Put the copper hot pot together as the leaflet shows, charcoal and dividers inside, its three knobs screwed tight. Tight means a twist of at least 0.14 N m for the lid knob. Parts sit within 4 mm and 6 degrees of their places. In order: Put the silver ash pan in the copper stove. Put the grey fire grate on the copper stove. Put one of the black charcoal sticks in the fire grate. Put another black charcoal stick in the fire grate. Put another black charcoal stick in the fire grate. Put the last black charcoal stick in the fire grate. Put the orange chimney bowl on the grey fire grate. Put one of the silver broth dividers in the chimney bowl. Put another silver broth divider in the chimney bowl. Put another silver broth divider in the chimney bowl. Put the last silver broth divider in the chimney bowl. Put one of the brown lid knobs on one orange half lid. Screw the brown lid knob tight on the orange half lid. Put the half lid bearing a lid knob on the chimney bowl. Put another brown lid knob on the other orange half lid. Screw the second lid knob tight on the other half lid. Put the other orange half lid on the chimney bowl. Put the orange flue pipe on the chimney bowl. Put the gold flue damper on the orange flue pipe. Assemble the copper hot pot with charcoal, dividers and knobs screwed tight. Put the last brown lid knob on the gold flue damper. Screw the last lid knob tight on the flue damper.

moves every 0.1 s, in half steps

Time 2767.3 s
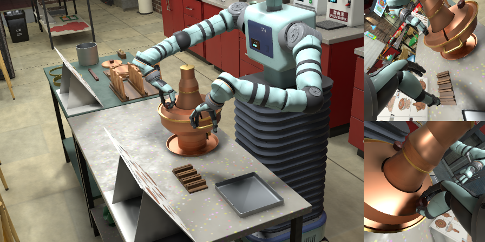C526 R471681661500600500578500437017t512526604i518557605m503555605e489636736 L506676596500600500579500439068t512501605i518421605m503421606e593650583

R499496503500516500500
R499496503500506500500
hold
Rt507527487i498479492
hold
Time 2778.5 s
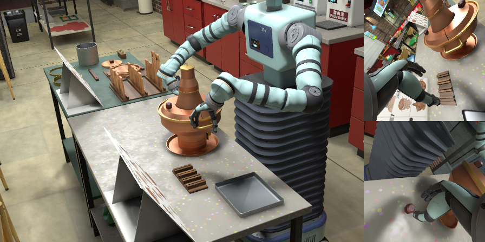C526 R489717724500600500575500434036t512515604i518564605m503564605e505657798 L506676596500600499579500439068t512501605i518421605m503421606e593650583

R502532499
R501540502
R501540502502500499500t501503500i500498500m500498500
R503534501t501508500i500492500m500493500
R503524501t500512500i500488500m500489500
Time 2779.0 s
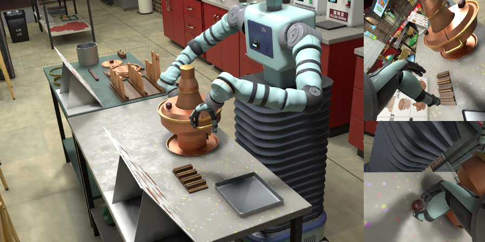C526 R489728724501600500575500434031t513517604i518561605m503562605e507663795 L506676596500600499579500439068t512501605i518421605m503421606e593650583

R503512501t500510500i500489500m500489500
Rt500504499i500497499m501500500
Rt502514496i500492497m500500499
Rt504524491i499486494m500497498
R501498502t504524490i499484493m500495497
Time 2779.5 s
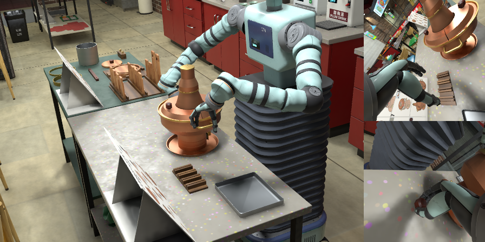C526 R489730724501600500575500434018t512525604i518556605m503555604e507664794 L506676596500600499579500439068t512501605i518421605m503421606e593650583

Rt504525490i499480492m501492497
hold
Ri499479493
R501492502m500493498
R501472502
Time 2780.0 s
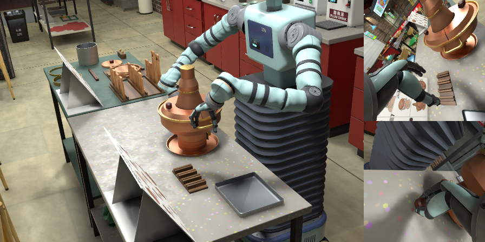C526 R489729724500600500575500434017t512525604i518556605m504554604e507663794 L506676596500600499579500439068t512501605i518421605m503421606e593650583

R501450502
R503430501
R503416501
R503414501
R500420500
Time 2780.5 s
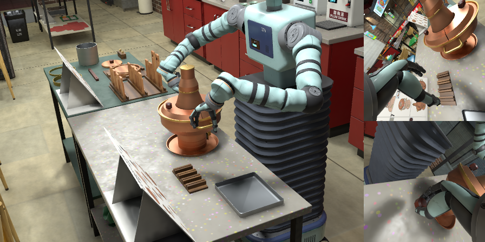C526 R489713724500600500575500434017t512525604i518556605m503553604e504653800 L506676596500600499579500439068t512501605i518421605m503421606e593650583

R500440500
R503460501
R501478502
hold
hold
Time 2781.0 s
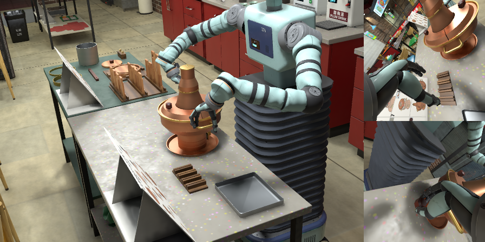C526 R489701724500600500575500434017t512525604i518556605m503553604e502648801 L506676596500600499579500439068t512501605i518421605m503421606e593650583

R503498501
R503496501 L501496502
R503488501e501492497 L501488502e501484497
R501476502e501478497 L503474501e504462495
R501464502499500503500e503464498 L504462502e505446497
R503454501e503454498 L504452502e503438498
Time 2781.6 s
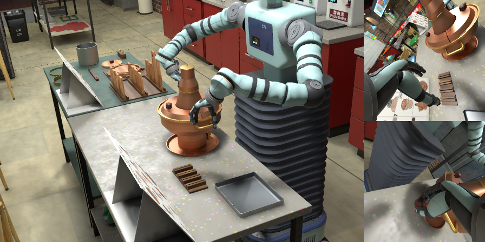C526 R489698724500600500575500434017t512525604i518556605m503553604e502643801 L506672596500600499579500439068t512501605i518421605m503421606e594643582

R504446502e502450496 L503444501e501434497
R503448501e502452496 L501448502e500442500
R500456500e501458494 L501456502e499450503
R500462500e503462493 L500462500e501456504
R501460502t505525490e504460495 L502460499e501456504
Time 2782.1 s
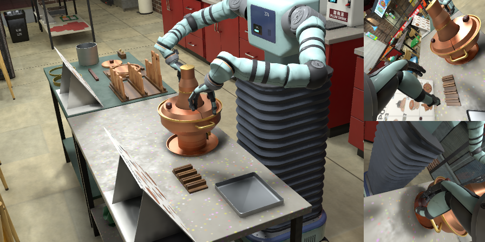C526 R489683724500600500575500434017t512525604i518556605m503553604e503630800 L506658596500600500579500439068t512501605i518421605m503421606e595627582

R501458502e504458495 L503458501e502454503
R503456501e502458496 L502456503e499452503
R503456501e502458496 L501456502e498454501
R501460502e502462496 L503460501e499456503
R501462502e502462496 L501462502e499456503
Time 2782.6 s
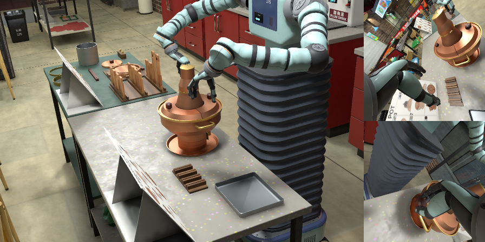C526 R489672724499600500575501434017t513525604i518556605m503553604e504618800 L506647596500600500579500439068t512501605i518421605m503421606e595614582

R503462501e502462496 L501462502e499456503
R503468501e503466493 L501468502e499460503
R501480502e501476494 L503480501e499470503
L503492501e500486500
hold
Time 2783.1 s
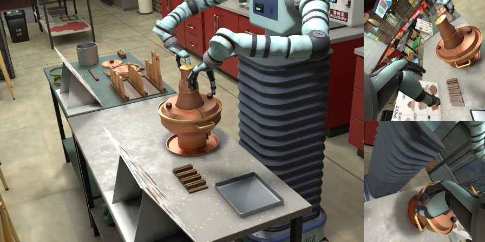C526 R489666724499600500575501434017t513525604i518556605m503553604e505611799 L506641596500600499579500439068t512501605i518421605m503421606e595604583

hold
hold
hold
R505478482499500498500 L499496517510488493500t500503500i500497500m500497500
R507460459 L497498536522476486500
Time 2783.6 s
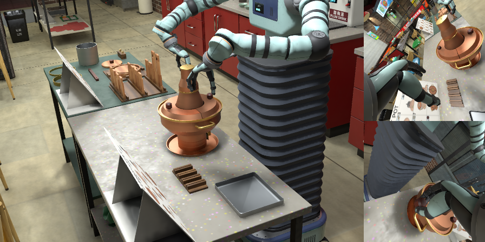C526 R489664722500600500575500434017t513525604i518556605m503553604e504611798 L506641598502600503582500442069t512502605i518420605m503420606e595604583

R507448442500502500500 L497500545530470480500
R508440430 L497502553536466478500
R509438427500502500500 L496502555540462481500
R510438428500504500500 L499500556542462484500
R510436428 L502502557542462487500
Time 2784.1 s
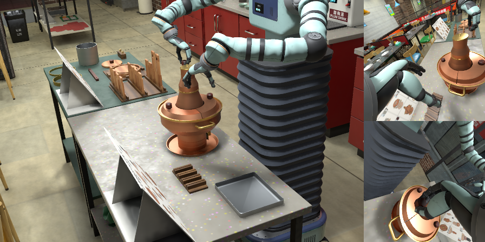C526 R491649703500600501574500432017t513525604i518556605m503553604e496605785 L505642613514591539596497472074t512504605i518418605m503418606e594606583

R510436428 L502502557544462490500
R509440431499502498500 L502504557544462494500
R508444437499504498500 L502504557543462495500
R507456442 L503504558545462499500
R507472445498502501500 L502506561545460503500
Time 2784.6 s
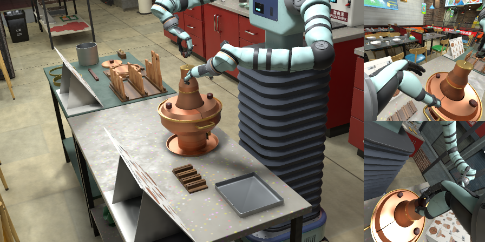C526 R492635686501600501572500431017t513525604i518556605m503553604e490598768 L504643628501569572600495504074t512504605i518418605m503418606e601614585

R508488447 L502506561545460506500
R507502450498502501500 L502506561543460507500e534556530
R506506455 L503506563542460513500e538578549
R505508468498502501500 L503506565542462515500e542610585
R503504483 L504506567540462517500
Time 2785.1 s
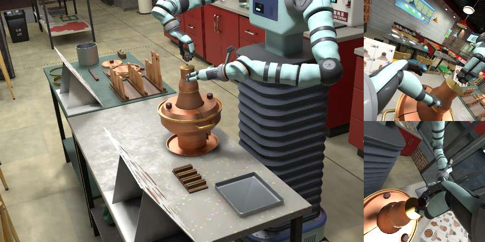C526 R494635670501600501571500430017t513525604i518556605m503553604e491598755 L504644647462528588591493542074t512504605i518418605m503418606e612634598

R502498499 L502504561537462519500
L502504547527470515500
L502504532517478511500
L499502517
hold
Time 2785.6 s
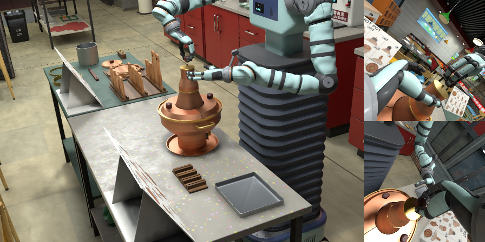C526 R494635670501600500571500430017t513525604i518556605m503553604e491598754 L503645657440504580579491560074t512504605i518418605m503418606e620655628

L502498499501500502500
Rt502525490m500495498
L503498501
hold
hold
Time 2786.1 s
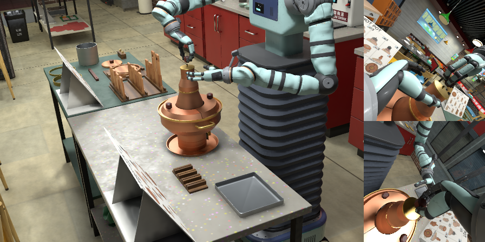C526 R494635670501600500571500430017t512525604i518556605m503553604e491598754 L503645657440503580579491560074t512504605i518418605m503418606e620654628

L501496504
R502496503 L501498504
hold
hold
hold
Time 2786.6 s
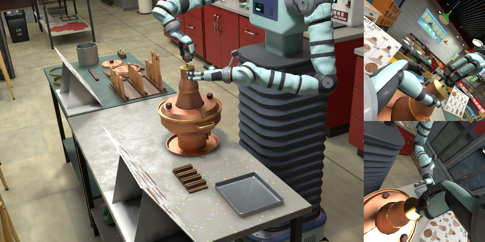C526 R494635670501600500571500430017t512525604i518556605m503553604e491598755 L503645657440503580579491560074t512504605i518418605m503418606e620655629

L491498516
L481500529499500498500
L478500536
Rt505525490 L478498536
L480498531
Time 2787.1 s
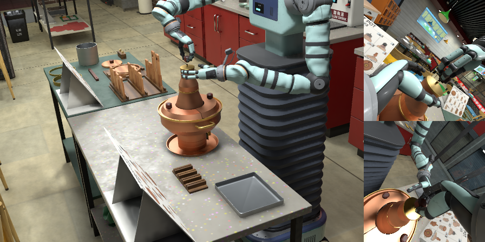C526 R494635670501600500571500430017t512525604i518556605m503553604e491598755 L498645665440504580579491560074t512504605i518418605m503418606e615657636

L483498526t500498500i500503500m500502500
R503498501 L486498522t500492500i500509500m500508500
L489498519t500489500i500512500m500511500
L493498512t500489500i500511500m500511500
Lt500491500i500501500m500505500
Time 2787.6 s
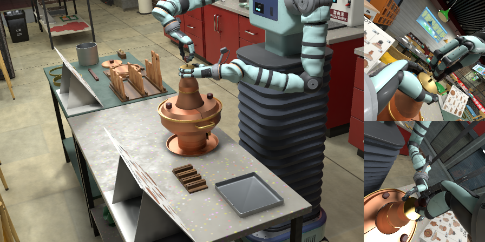C526 R494635670501600500571500430017t513525604i518556605m503553604e491598755 L494646670440504580579491560055t512495605i518428605m503427606e611658642

Lt500498500i500502500m500501499
L504496502t501491500i499508500m500503499
Lt501483499i499514499m500506499
Lt501481498i499515499m500507499
Lt501480497i500516498m500508499
Lm500508499
Lt502481498
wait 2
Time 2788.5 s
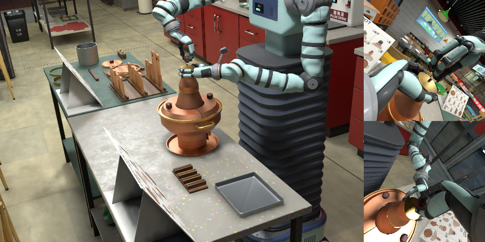C526 R494635670501600500571500430017t513525604i518556605m503553604e491598755 L494646670440504580579491560052t512493605i518429605m503428605e611658642

R500500500499506498500
R500502500501510497500
R500502500501512497500
R499502498501510497500
R500500500499506498500
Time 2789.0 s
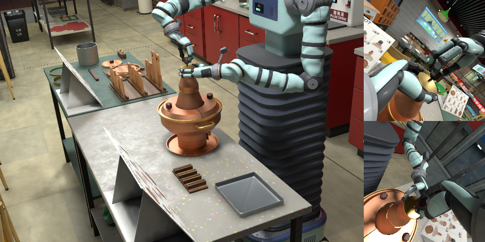C526 R493637670503600500565498424017t513525604i518556605m503553604e491599756 L494646670440504580579491560052t512493605i518429605m503428605e611658642

R503500501
hold
R503500501
R503502501
R504502502
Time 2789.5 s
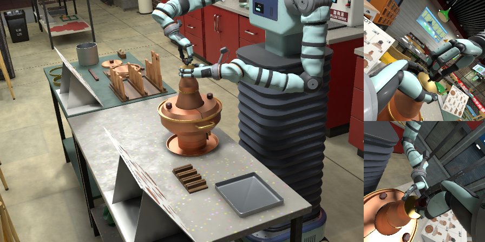C526 R493638669503600500565498424017t513525604i518556605m503553604e491600756 L494646670440504580579491560052t512493605i518429605m503428605e611658642

R502504503
R501506502
R503506501
R503506501
hold
